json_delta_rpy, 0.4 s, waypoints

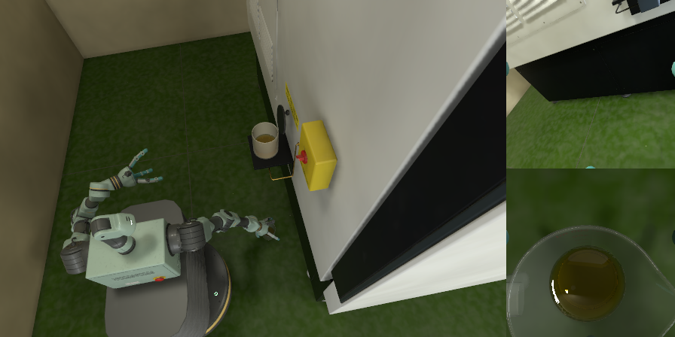R 263 -554 77, 4 -44 -90, -91 36 -21, 142, tips 0 -82 146, 71 41 147, -71 41 146. L 431 -43 787, 45 -87 -22, -89 -46 1, 142, tips 0 82 147, 71 -41 147, -71 -41 147. Camera -369 -455 1937, 52 -4 -86, -17 -98 -6

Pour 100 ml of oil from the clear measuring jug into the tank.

{"right": {"position": {"x": 1.0, "y": -0.6, "z": -0.5}, "rotation": {"roll": 0.1, "pitch": 0.0, "yaw": 0.0}, "grip": 0.94, "thumb": {"thumb_x": 0.0, "thumb_y": 8.6, "thumb_z": 0.2}, "index": {"index_x": -6.9, "index_y": -3.6, "index_z": 0.3}, "middle": {"middle_x": 8.4, "middle_y": -5.3, "middle_z": 0.3}}, "left": {"position": {"x": 0.0, "y": 0.2, "z": -0.1}}}
